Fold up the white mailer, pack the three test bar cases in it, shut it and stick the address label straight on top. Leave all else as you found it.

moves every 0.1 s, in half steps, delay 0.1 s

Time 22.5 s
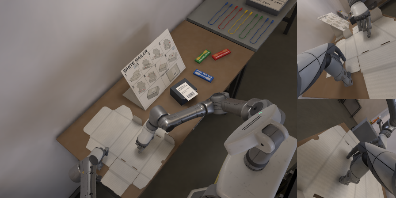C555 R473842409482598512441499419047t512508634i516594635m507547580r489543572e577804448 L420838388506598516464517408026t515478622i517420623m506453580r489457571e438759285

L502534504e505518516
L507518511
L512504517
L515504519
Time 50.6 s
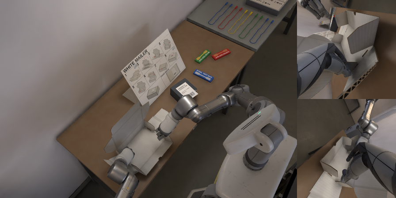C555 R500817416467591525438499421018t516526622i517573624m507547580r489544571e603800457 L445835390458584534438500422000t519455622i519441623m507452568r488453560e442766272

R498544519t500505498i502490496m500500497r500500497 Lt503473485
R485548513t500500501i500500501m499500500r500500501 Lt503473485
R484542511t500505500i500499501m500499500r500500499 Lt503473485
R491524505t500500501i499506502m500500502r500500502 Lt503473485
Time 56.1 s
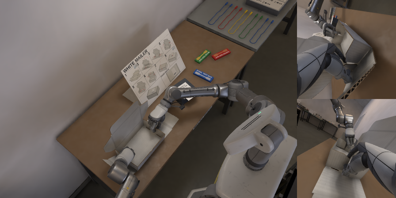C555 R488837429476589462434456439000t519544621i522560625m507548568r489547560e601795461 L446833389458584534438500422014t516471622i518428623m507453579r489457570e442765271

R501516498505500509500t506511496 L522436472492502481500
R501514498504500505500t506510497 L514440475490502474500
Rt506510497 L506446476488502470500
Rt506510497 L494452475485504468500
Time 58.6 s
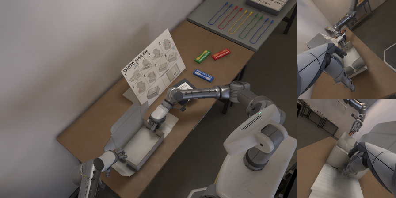C555 R487838430470589466437455437000t519544621i522560625m507548568r489547560e603796460 L442808369511599513440517422103t509509633i525388635m507389636r489457571e437731266

Rt506510497 L465508467t501492501i500509500m500512500
Rt506510497 L455512457500502500500t502490501i500510500m500511501e504508482
Rt506510497 L453512456t502490500i500510500m500511500e502504484
Rt506510497 L456514458500502500500t502491500i500510500m500511500e504512488
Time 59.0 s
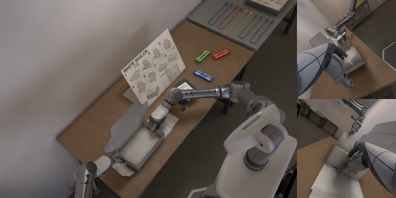C555 R487838430470589466437455437000t519544621i522560625m507548568r489547560e603796460 L435809364511598514439518423085t510501634i525399636m507401635r489457571e438732263

Rt506510497 L463518466t501491500i500510500m500511500e502514494
Rt506510497 L471528475501502498500t502491500i500511500m500505500
Rt506510497 L482538484504502495500t502491500i500504500m500505500
Rt506510497 L502550501510500490500t501492500i500504500
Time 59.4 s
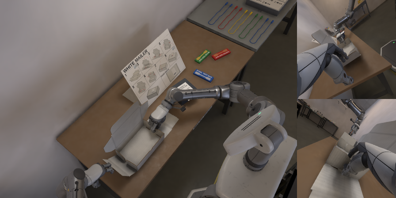C555 R487838430470589466437455437000t519544621i522560625m507548568r489547560e603797460 L427814356512598514438519424061t512490634i525412636m507413636r489457571e439735261

Rt506510497 L515556519518500486500t500497500i500503500
Rt506510497 L527544534519500485500t500501500i500501500
Rt506510497 L537520544517500485500t500493499i500504499m500505499r500500499
Rt506510497i501483489 L538500545515500487500t501485498i500507499m500508498r500500497
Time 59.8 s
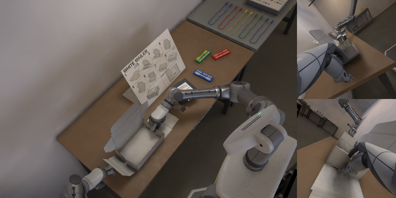C555 R487838430470589466437455437000t519544621i522560625m507548568r489547560e603797460 L430824360521594525440533427051t513484634i525416636m507416636r489457571e439748263

Rt506510497 L536490541517500488500t500499500i501500500m500499500r500500501e506542512
Rt506510497i502484490 L533488536514500488500e509546507
Rt506511497i503485491 L530490533512500491500m500494501r500500502e511546506
Rt506511497 L530490533511498493500i500499500m500496501e507540511
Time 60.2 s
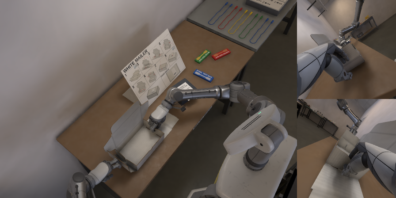C555 R487838430469589466437455436000t519544621i519560624m507548568r489547560e603796460 L437823369530589535444546432045t514479634i526418635m507418635r489457571e440756265

Rt506511497 L529492535508498493500e505528514
Rt506510497i500483489 L531494535505500496500e500516520
Rt506510497 L530496533e497506520
Rt506510497 L528498532501500498500e496504522
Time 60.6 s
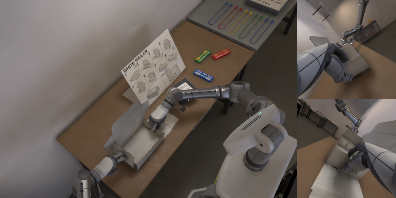C555 R487838430469589466437455437000t519544621i523560625m507548568r489547560e603796460 L444821376534585540446552434050t513482634i526417635m507415636r489457571e441762267

Rt506511497i503485491 L525500530
Rt506511496 L516500518500500500500m501499500
Rt506511496
Rt506511496 L503500502
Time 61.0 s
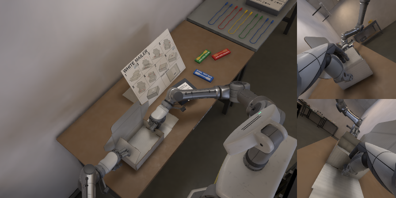C555 R487838430469589466437455436000t519544622i519560624m507548568r489547560e603796460 L448821382534585541446553434048t513482634i526418635m507417635r489457571e441762271

Rt506511497 Lm500498500
Rt506511497 Li500498500
Rt506511497 L503502502
Rt506511496 L513510523
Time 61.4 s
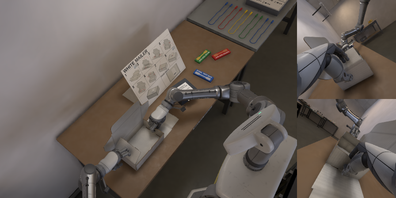C555 R487838430469589467437455436000t519544622i519560624m507548568r489547560e603796460 L448821382534585541446553434049t513482634i526418635m507416635r489457571e441762271

Rt506511496 L526522545499502502500
Rt506511496 L527524544490502510500
Rt506511496 L519520525478500518500
Rt506511496i503484490 L509516512472500524500i500501500e477436540
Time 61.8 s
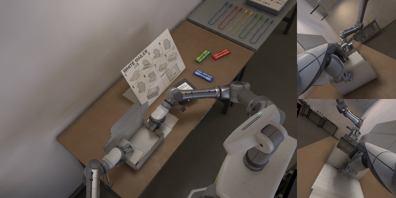C555 R487838430469589467437455436000t519544622i519560624m507548568r489547560e603796460 L452825389533587538444550434050t513482634i526416635m507416635r489457571e440764277

Rt506511497 L507518508470500525500t500499500e477432546
Rt506511497 L506520505473500525500i500503500m500504501e482436546
Rt505511497 L503520502474500523500t501491499m500503500r500500499
Rt506511497 L500518500478500518500t501491499r500500498
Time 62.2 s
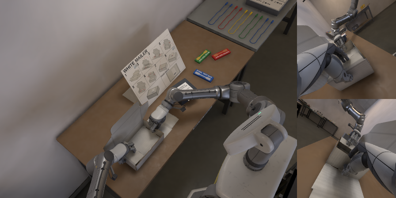C555 R487838430469589466437455437000t519544622i521560625m507548568r489547560e603797460 L453829390517597519438526426051t513483634i526417635m507415635r489457571e435751286

Rt506510497 L498514499483500515500t501492499i499503500m500503499
Rt506510497 L498510499487500513500t500494499i499504499m499504499r500500498
Rt506510497 L497508498490500510500t500496500i499504500
Rt506510497 L497506498495500506500t499496500i500504500m500504500
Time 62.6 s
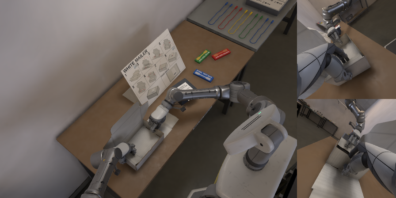C555 R487838430469589466437455437000t519544622i521560625m507548568r489547560e603797460 L452833390506600506436508424041t514477633i525420635m507418635r489457569e434743293

Rt506510497 L495504496496500505500t499497500
Rt506510497 L497502498495500504500t499496499i500504499m500503500
Rt506510497 L498502499494500505500t499496499i500504499
Rt506510497 L498502499491500508500t498496499i500505499m500503499
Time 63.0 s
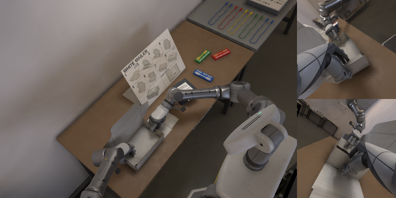C555 R487838430469589466437455437000t519544622i521560625m507548568r489547560e603797460 L451834389502600502436503423036t515474634i526422635m507421635r489457569e434741295

Rt506510497 L500502500490500510500t498497500i500504500e500478523
Rt506510497 L500500500490500510500t498498500m500503500r500499499
Rt506510497 L500498500490500510500t498498500
Rt506510497 L501500498490500510500t497497499i499504499m500503500
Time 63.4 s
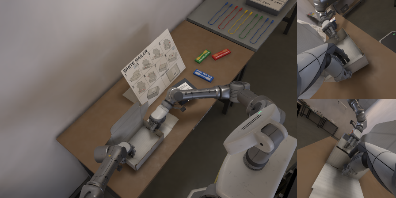C555 R487838430469589466437455437000t519544622i521560625m507548568r489547560e603796459 L451834389496600495436493424032t515472633i526424635m507423634r489456568e434737299

Rt506510497 L501502498490500510500t500495499
Rt506510497 L501502498488500509500t500496500e502482530
Rt506510497e493502499 L502502501488500509500t500496500i500502500
Rt506510497 L502502501491500508500t500497499i500503500m500503499
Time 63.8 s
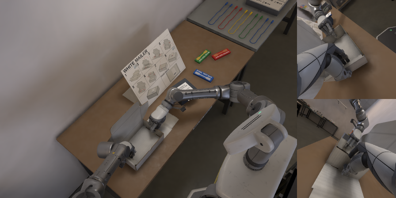C555 R487838430469589466437455437000t519544622i521560625m507548568r489547560e603797460 L451834388490599487437483424028t515469633i525425635m507424635r489456568e434733304

Rt506510497 L502500501492500507500t500495499i500504500m500504499
Rt506510497 L503502500492500507500t500493498
Rt506510497 L502502501494500508500t500493498i500504499m500504499r500500499
Rt506510497 L503502500495500506500t500491498i500504499
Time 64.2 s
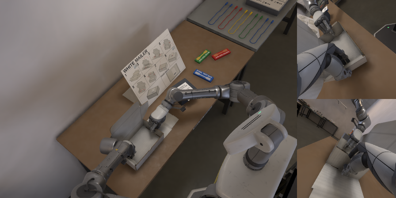C555 R487838430469589466437455437000t519544622i521560625m507548568r489547560e603796460 L451835389485597480438475426025t515469633i525428635m507427634r489456568e435731309

Rt506510497 L503502500495500504500t500490497i499504499m500504499
Rt506510497 L502502501496500502500t500489497i499504499r500500499
Rt506510497 L502502501498500503500t500488497i499505499m499504499
Rt506510497 L503502500498500503500t500486496
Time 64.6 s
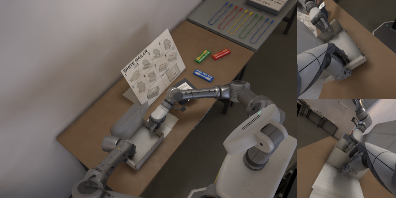C555 R487838430469589466437455437000t519544622i521560625m507548568r489547560e603796460 L451835389482596477439470427022t516468633i525429634m507428634r489456567e435730312

Rt506510497 L500504500495500504500t500485496i500505499m499505499r500500499
Rt506510497 L500504500495500504500t500483495i500506499m500506499
Rt506510497 L500506500496500505500t500482495
Rt506510497 L501506498496500505500t500481494
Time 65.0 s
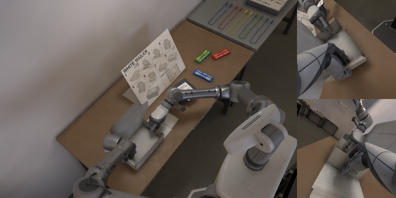C555 R487838430469589466437455437000t519544622i521560625m507548568r489547560e603796460 L451835389480595475439467427022t516468633i526430634m507429634r489456565e436730313

Rt506510497 L500508497495500504500t500479494i499506499m500506499r500499499
Rt506510497 L500508497495500504500t501478493i499507498m500507498
Rt506510497 L500510497495500504500t501477492
Rt506510497 L500510497494500505500t501476492i499508498m499508498r500500499
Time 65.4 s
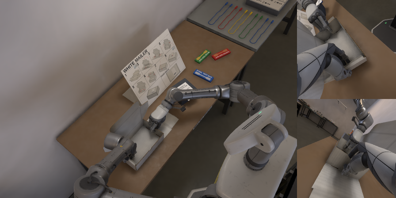C555 R487838430469589466437455437000t519544622i521560625m507548568r489547560e603796460 L451835389478594473440465428022t515468633i526431635m507429633r489455565e436729315

Rt506510497 L498510496494502505500t501474491
Rt506510497 L498510496494502505500t501473490
Rt505510497 L498512496492500507500t501472490i498509497m500509498r500500499
Rt505510497 L498512496491500508500t501471489
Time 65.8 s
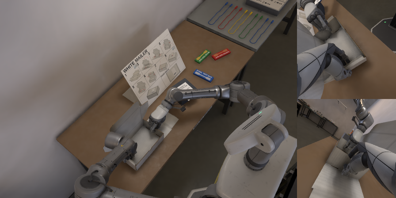C555 R487838430469589466437455437000t519544622i521560625m507548568r489547560e603796460 L451835389477593472440463429022t516468633i526431634m507429633r489455564e436729316

Rt505510497 Lt501470489i498510497
Rt505510497 L498510496489500507500t501471488m499509498
Rt506510497 L500510497489500507500t501471488r500499499
Rt506510497 L501510498491500508500t501472489i499508498m499508498
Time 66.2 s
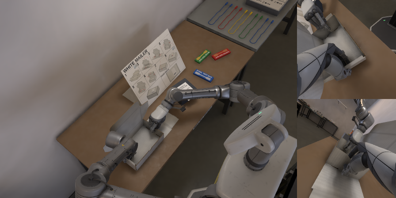C555 R487838430469589466437455437000t519544622i521560625m507548568r489547560e603796460 L450836388474591468442459430014t516464632i525434633m507433633r489455563e437729318

Rt506511497 L504508501491500508500t500475490i499510497m500510497
Rt506511497 L501506498491500508500t500473489i499510497m500511496r500500499
Rt506511497 L500506497488500509500t500472488i499510497
Rt506510497 Lt500470487
